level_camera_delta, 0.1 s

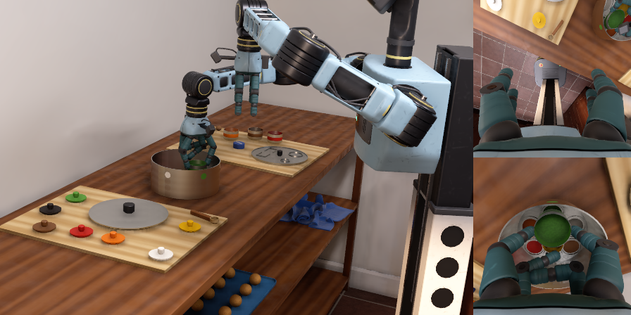R -78 659 2005, 0 100 0, -83 0 -55, 48, tips 19 -31 131, 19 33 132, -19 -20 84, -19 5 118. L 49 429 1775, 0 100 0, -1 0 100, 112, tips 19 66 131, 19 -66 131, -19 -66 131, -19 66 131. Base. Camera 1536, 2 30 95, 100 -6 0

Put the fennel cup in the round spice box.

R500545500500500501485t500507499i500488498m500498502r500505498 L500500500500500500500
